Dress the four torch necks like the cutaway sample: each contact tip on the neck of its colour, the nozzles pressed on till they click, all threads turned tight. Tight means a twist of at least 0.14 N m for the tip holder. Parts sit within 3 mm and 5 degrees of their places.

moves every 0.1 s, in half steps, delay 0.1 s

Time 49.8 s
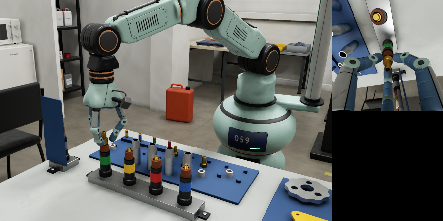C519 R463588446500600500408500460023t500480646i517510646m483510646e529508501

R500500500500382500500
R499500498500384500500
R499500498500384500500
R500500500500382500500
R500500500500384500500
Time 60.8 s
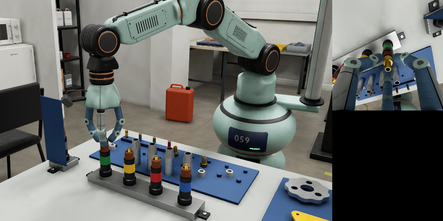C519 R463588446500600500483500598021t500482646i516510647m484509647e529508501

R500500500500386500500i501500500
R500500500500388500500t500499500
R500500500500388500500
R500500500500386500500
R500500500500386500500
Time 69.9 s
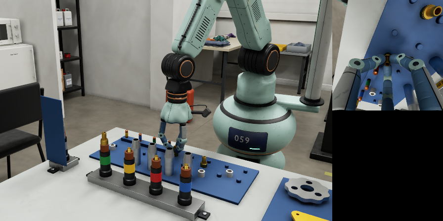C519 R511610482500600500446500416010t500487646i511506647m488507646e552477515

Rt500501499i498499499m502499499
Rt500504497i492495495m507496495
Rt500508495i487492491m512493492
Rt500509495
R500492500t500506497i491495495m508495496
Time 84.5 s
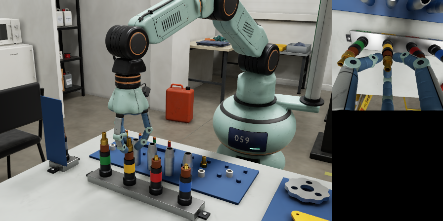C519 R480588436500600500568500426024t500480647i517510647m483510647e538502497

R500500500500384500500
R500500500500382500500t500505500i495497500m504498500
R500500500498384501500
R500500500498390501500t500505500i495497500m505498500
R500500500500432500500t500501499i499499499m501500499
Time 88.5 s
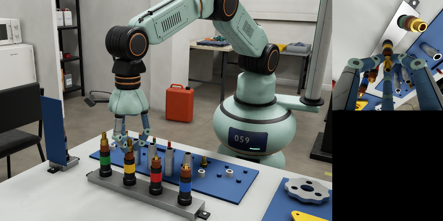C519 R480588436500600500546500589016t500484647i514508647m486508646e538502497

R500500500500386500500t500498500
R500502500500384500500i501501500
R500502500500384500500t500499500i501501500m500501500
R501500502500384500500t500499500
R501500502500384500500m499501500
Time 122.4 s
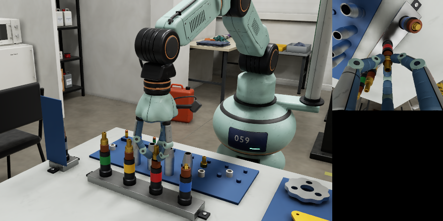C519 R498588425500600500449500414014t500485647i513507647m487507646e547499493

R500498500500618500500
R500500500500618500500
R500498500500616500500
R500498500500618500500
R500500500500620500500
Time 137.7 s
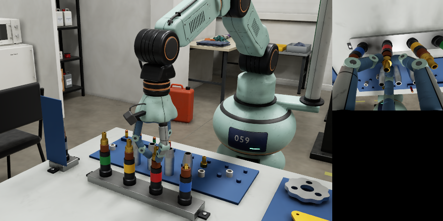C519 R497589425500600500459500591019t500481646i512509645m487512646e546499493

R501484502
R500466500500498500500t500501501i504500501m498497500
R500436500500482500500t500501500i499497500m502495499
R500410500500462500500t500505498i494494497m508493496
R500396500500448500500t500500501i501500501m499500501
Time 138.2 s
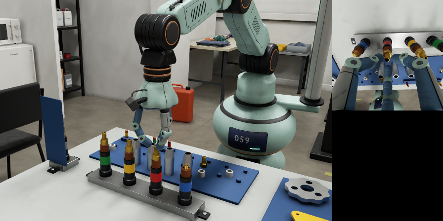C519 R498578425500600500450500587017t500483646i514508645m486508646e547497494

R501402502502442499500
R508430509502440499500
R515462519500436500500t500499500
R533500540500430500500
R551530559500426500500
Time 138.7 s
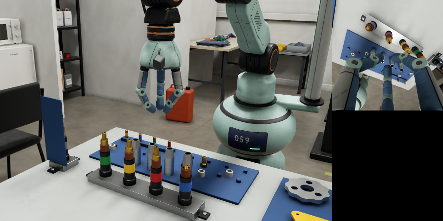C519 R500559428500600500411500545019t500482647i515509646m485509647e550490498

R559548568500426500500
R560556570502426499500
R559560568502426499500
R559562568500424500500
R559564568500426500500
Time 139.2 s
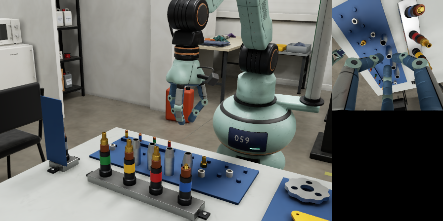C519 R516574447500600499403500476019t500482646i515509647m485509647e561475511

R558564567502428499500
R554566562502428499500
R550570557500430500500
R533574540501436502500
R514572517503440500500
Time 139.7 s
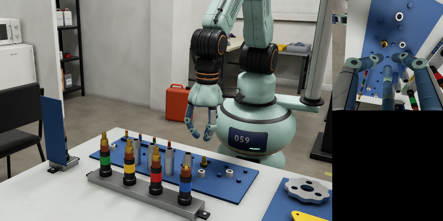C519 R531592464500600499440499420019t500482646i515509647m485509647e567469517

R504564505502444499500
R500546500500452500500
R500524500500470500500
hold
R500500500
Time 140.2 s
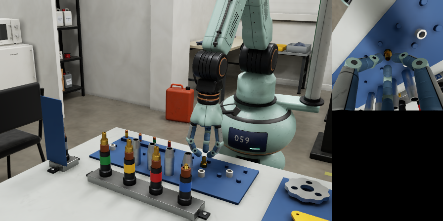C519 R532605465500600500477500403019t500482646i515509647m485509647e563474510

hold
hold
hold
R500502500
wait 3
R500514500
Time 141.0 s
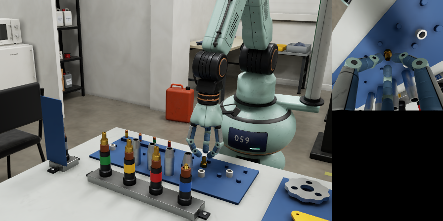C519 R532605465500600500476500403019t500482646i515509647m485509647e563474510

R500524500t500505500i496498500m505497500
R500522500
R500512500t500505500i496497500m505497500
R500506500t500505500i496497500m505497499
Rt500505500i496497500m501499499
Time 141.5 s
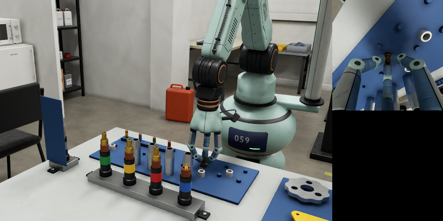C519 R532610465500600500476500403010t500487647i512507647m489506647e561477508

Rt500502499i497498498m504498498
Rt500505496i492495494m510494494
Rt500508495i488493492m514492492
Rt500507496i491495495m511494494
R500498500m509495495
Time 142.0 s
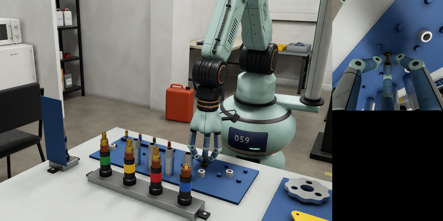C519 R532610465500600500476500403007t500488646i510506646m491505646e561477508

R500490500
R499478498500496500500m509494495
R497460490500472500500
R492444478500444500500
R485440460500428500500
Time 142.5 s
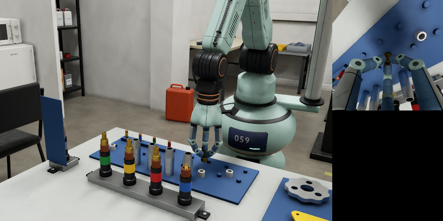C519 R531603463500600500491500400007t500488646i510506646m491505646e563475510

R481444446500418500500t500509496i489494494m511493494
R481450436500412500500t500510495i488493493m512492492
R478454433500408500500m513492492
R477456428500402500500
R477462431500400500500
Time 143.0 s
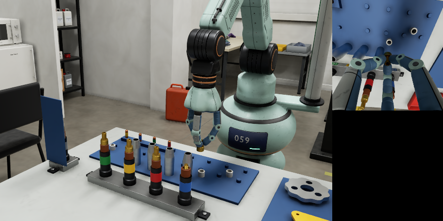C519 R526589447500600500567500426006t500488646i510506646m491505646e563475509

R477464428500398500500
R475466425500398500500
R476470424498400501500
R476476424497404500500
R474488428499408498500
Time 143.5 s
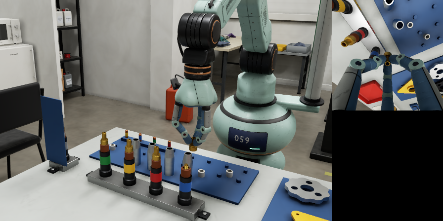C519 R519579427500600500599500512006t500488646i510506646m491505646e560484499

R478500438500416500500
R486510457498424501500
R493516479498434501500
R498512494498462501500
R499502498497486500500
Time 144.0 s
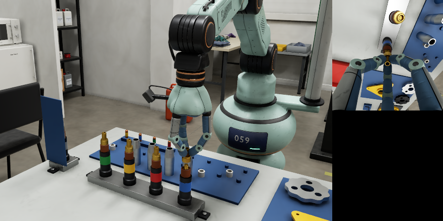C519 R515581415500600501568499574006t500488646i510506646m491505646e555497489

Rt500509496i490493494m510493494
R501500502t500507496i492494495m508494495
hold
hold
R500500500
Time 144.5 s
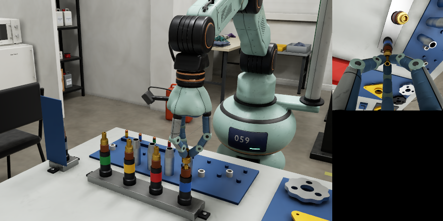C519 R515581415500600500566500575007t500488646i510505646m491505646e555496490

R500502500
R502506499
R502510499
R500510500
R500510500
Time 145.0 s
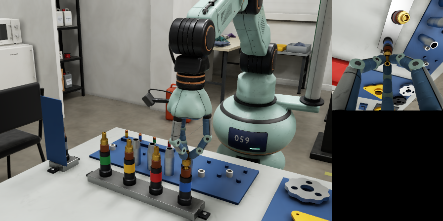C519 R515582415500600500566500575007t500488646i510505646m491505646e555497489

R500510500
hold
R500500500t500508496i490494494m509494494
Rt500509496i489494494m510493494
hold
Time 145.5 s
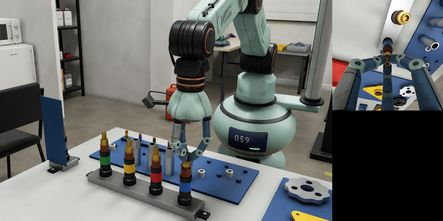C519 R515583415500600500566500575007t500488646i510505646m491505646e555497489

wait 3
R500500500500550500500t500507497i492495496m508495496
R499500498500600500500
R499502498500616500500t500508496i491495495m508494495
R500502500500616500500t500509495i489494493m510493494
R500502500502618499500t500510495i487494493m511492493
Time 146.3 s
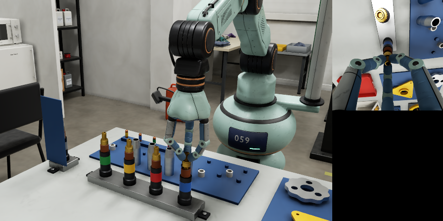C519 R515583415500600499596500526007t500488646i511505646m491505646e555497489

R500500500502618499500i487494493m511491493
R500500500500618500500
R500502500500618500500
R500500500500618500500m511492493
R500500500500616500500
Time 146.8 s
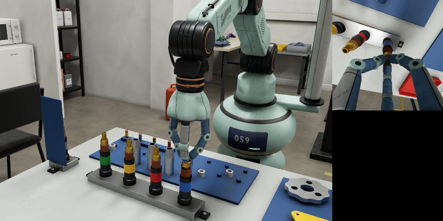C519 R515583415500600500565500424006t500488646i511505646m491504646e555497489

R500502500500618500500
R500500500500618500500
R500500500499618498500
R500502500499618498500
R500500500500616500500
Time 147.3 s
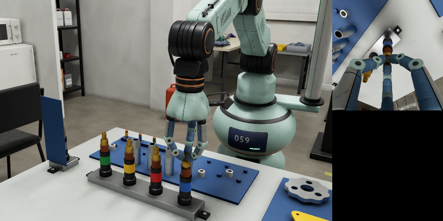C519 R515583415500600500460500408006t500488646i510505646m491504646e555497489

R500500500500616500500
R502502499500618500500
R502500499500618500500
R502500499500616500500
R502502499500618500500
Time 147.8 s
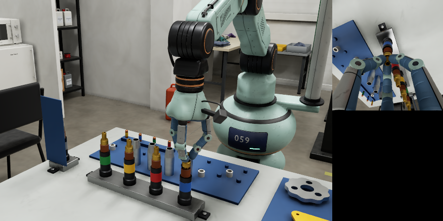C519 R515584415500600500400500495006t500488646i510505646m491504646e555497489

R502500499500618500500
R500500500500618500500
R500502500500616500500i486494492m512493493
R502500499500616500500
R502500499500618500500
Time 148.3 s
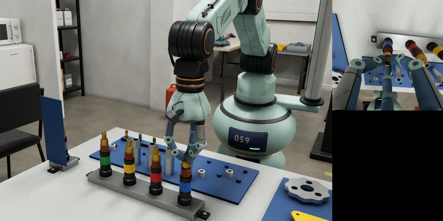C519 R515584415500600500452500587006t500489646i511505646m491504646e555497489

R500502500500610500500t500508496i489496494m509495495
R500502500500568500500t500503499i496498499m503498499
R500500500501514502500t500499500i501500500m499500500
R500500500501452502500t500497500i503501500m497501500
R500502500500406500500t500495499i504503499m496502499
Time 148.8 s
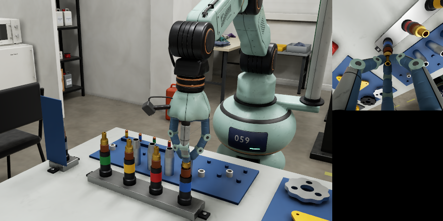C519 R515584415500600500521500598008t500488646i512505647m490505647e555497489

R500502500500388500500t500492500i506504500m492505500
R497500500500384500500t500495500i505504500m494504500
R499500498500382500500t500497501i503502501
R500500500500380500500
R500502500500382500500
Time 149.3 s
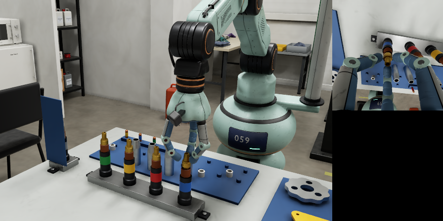C519 R515584415500600500429500570024t500480646i518510646m483509646e555497489

R500502500500382500500i499500500
R500504500500384500500
R500504500500384500500
R500504500500382500500
R500504500502382499500
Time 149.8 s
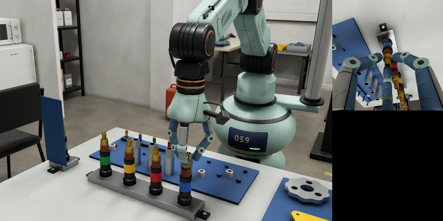C519 R515585415500600500406500467024t500480647i517510647m483510646e555497489

R500506500502382499500
R500506500500384500500
R498504501500384500500
R500504500500382500500
R500504500500384500500
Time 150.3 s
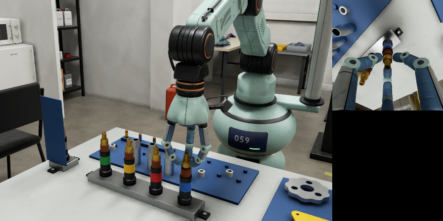C519 R515586415500600500489500401024t500480647i517510647m483510646e555498489

R500504500500382500500
R500504500500384500500
R500504500500384500500
R500504500500384500500
R500504500500382500500
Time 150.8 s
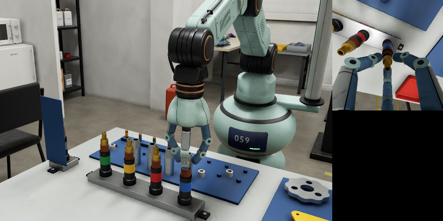C519 R515587415500600500584500446024t500480647i517510647m483510646e555498488

R500504500498384501500
R500502500498384501500t500505500i495497500m504498500
R500500500500382500500
R500500500500392500500t500505500i495497500m504498500
R500500500500434500500t500501500i499499500m504498500
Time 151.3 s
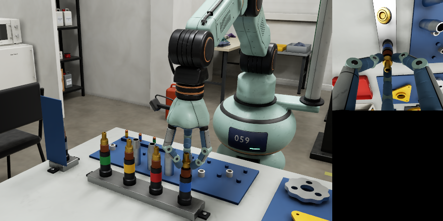C519 R515588415500600500585500552018t500483647i514508647m485509647e555498488

R500498500500476500500t500503499i496497498m503499499
Rt500507497i491494495m508496496
R500500500t500509495i489493493m510495494
R500500500500510500500t500508496i490493494
R500500500500550500500
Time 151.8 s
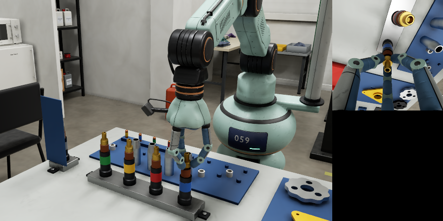C519 R515588415500600500566500575015t500485647i513508647m486507646e555498488

R500498500500594500500
R500498500500614500500t500508496i489494494
R500500500500618500500t500509496i488493494m510493495
R500498500500616500500t500510495i486493492m511492493
R500498500500616500500t500511495i485492492m512492493
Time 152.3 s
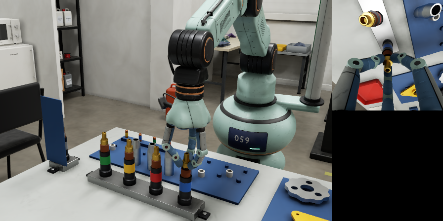C519 R515588415500600500600500503014t500485646i513507647m487508646e555498488

R500500500500618500500
R500498500500620500500
R500498500500616500500
R500500500500618500500
R500500500499618498500
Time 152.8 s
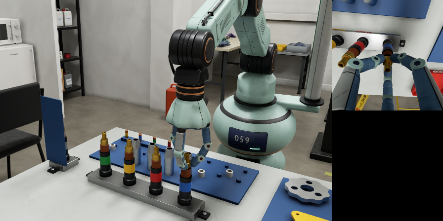C519 R515588415499600500547500412014t500485646i513507647m487508646e555498488

R500498500499618498500
R500498500500616500500
R500500500500618500500
R500498500500618500500
R500498500500616500500
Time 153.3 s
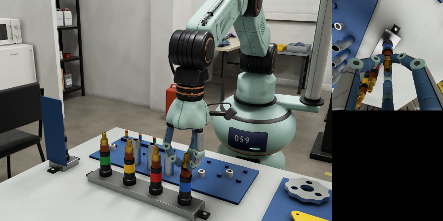C519 R515588415500600500441500419014t500485646i513507647m487508646e555498488

R500500500500616500500i485493492m511491493
R500498500500618500500
R500498500500616500500
R500500500500618500500
R501498502498618501500
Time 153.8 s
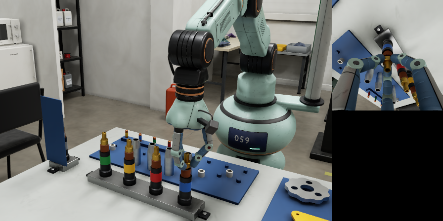C519 R515588415500600501402500517014t500485646i513507647m487507646e554499488

R501498502498618501500
R500500500500616500500
R500498500500618500500
R500498500500618500500
R500500500500610500500t500508496i489494494m509494495
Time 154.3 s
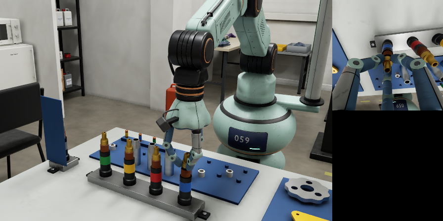C519 R515588415500600500472500596014t500485646i512508647m487507646e555499488

R500498500500568500500t500503499i496498499m503498499
R500498500500514500500t500499500i501501500m499500500
R500500500500452500500t500497500i503502500m497501500
R500500500500406500500t500496499m497501499
R501500502500386500500
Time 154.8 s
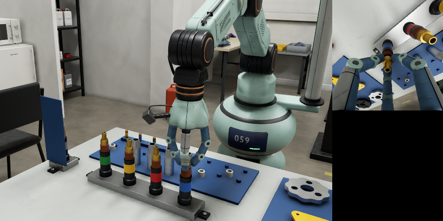C519 R515588415500600500508500600018t500483647i514509647m485508647e555499488

R501500502500384500500t500499500i502501500
R500500500500384500500t500500501m500501501
R500500500500382500500t500500501m500501501
R500500500500382500500
R500500500500384500500
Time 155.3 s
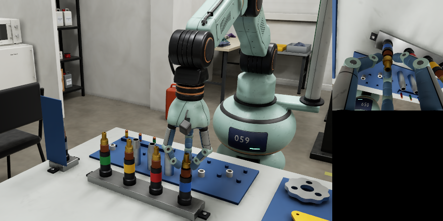C519 R515588415500600500415500552023t500481647i517510647m483509646e555498488

R500500500500384500500
R500500500500382500500
R500500500500384500500
R500500500500382500500
R500500500500382500500
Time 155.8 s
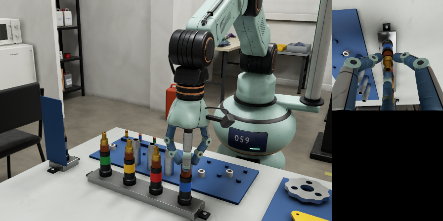C519 R515588415500600500416500446023t500480647i517510647m483510647e555498488

R500500500500382500500
R500500500501384502500
R500500500501382502500
R500500500500384500500
R500502500500384500500
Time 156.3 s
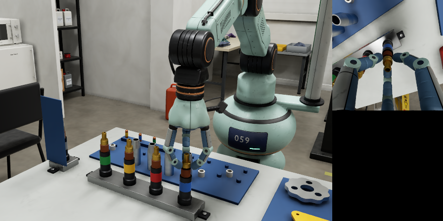C519 R515588415500600500511500401023t500480647i517510647m483510647e555498488

R500500500500384500500
R500500500500382500500
R500500500500384500500
R500500500501384502500
R500500500501382502500
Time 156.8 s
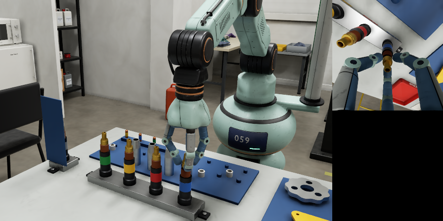C519 R515588415500600500594500466023t500480647i517510647m483510647e554498488

R500500500500384500500t500506500i495497500m504498500
R500500500500384500500
R500500500500390500500t500506500i495497500m504498500
R502500499500432500500t500500499m501500499
R502500499500474500500t500506497i494496497m506497497
